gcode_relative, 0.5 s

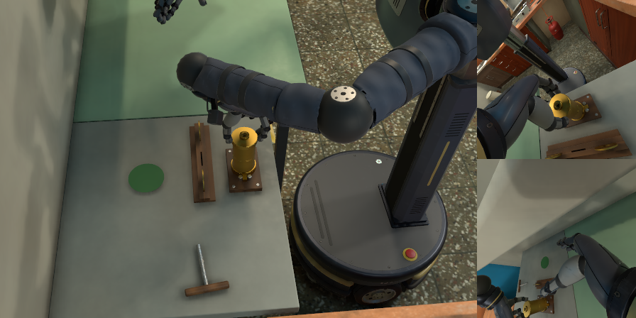R 601 -81 253, 7 96 -29, 91 -18 -38, 96, tips 15 -12 123, 21 106 124, 4 106 125, -13 107 122, -28 104 102. L 478 218 127, 2 -1 -100, 99 11 2, 53, tips 16 -9 124, 24 -77 125, 6 -77 125, -10 -43 56, -22 -42 51. Camera 593 1014 1057, -8 -62 -78, -99 11 1

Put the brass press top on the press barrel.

T2 G91 G1 X-0.6 Y-2.9 Z-0.1 A0.2 B-0.7 C43.2 S66.0
T2 M100 (thumb) -0.9 8.7 0.1
T2 M100 (index) 0.1 -10.1 0.1
T2 M100 (middle) 0.1 -10.1 0.3
T2 M100 (ring) 0.1 1.8 4.2
T2 M100 (little) 0.1 1.5 3.0
